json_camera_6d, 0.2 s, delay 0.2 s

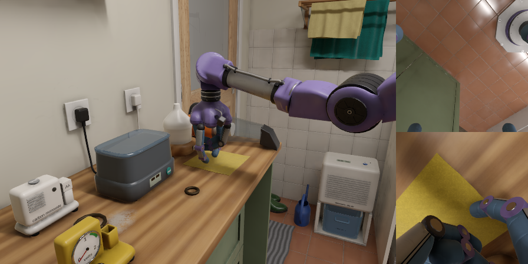R 40 74 899, 1 95 32, -85 -16 50, 0, tips 0 20 148, 27 0 179, 0 -23 111, -27 0 179. L -117 163 -67, 2 95 30, 45 -28 85, 195, tips 0 110 179, 110 0 179, 0 -110 179, -110 0 179. Camera 379, -2 -95 -30
{"right": {"position": [0.040, 0.074, 0.899], "rotation": [-0.529, 0.276, -0.803, -0.849, -0.161, 0.504], "gripper": 0.000, "thumb": [0.000, 0.020, 0.148], "index": [0.027, 0.000, 0.179], "middle": [0.000, -0.023, 0.111], "ring": [-0.027, 0.000, 0.179]}, "left": {"position": [-0.117, 0.163, -0.067], "rotation": [-0.891, -0.121, 0.437, 0.453, -0.276, 0.848], "gripper": 0.195, "thumb": [0.000, 0.110, 0.179], "index": [0.110, 0.000, 0.179], "middle": [0.000, -0.110, 0.179], "ring": [-0.110, 0.000, 0.179]}}

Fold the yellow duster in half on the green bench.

{"right": {"position": [0.029, 0.096, 0.886], "rotation": [-0.528, 0.263, -0.807, -0.849, -0.149, 0.507], "gripper": 0.000, "thumb": [0.000, 0.031, 0.133], "index": [0.028, 0.001, 0.179], "middle": [0.000, -0.026, 0.113], "ring": [-0.028, 0.000, 0.179]}, "left": {"position": [-0.117, 0.163, -0.067], "rotation": [-0.892, -0.122, 0.436, 0.453, -0.277, 0.848], "gripper": 0.195, "thumb": [0.000, 0.110, 0.179], "index": [0.110, 0.000, 0.179], "middle": [0.000, -0.110, 0.179], "ring": [-0.110, 0.000, 0.179]}}
